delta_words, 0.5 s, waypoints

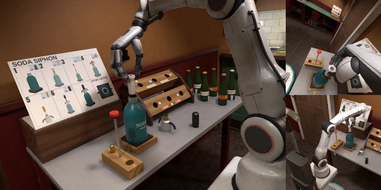R -66 191 837, 6 99 -13, -89 0 -45, 29, tips 22 41 177, 34 91 178, 9 92 178, -14 61 80, -31 59 72. Base. Camera 1278, -3 32 95, 100 8 0

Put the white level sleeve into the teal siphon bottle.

R right 2 down 6 near 3 tipnear 1 close 15t502513497i499492498m500495498r500500500l501500500 B500500500
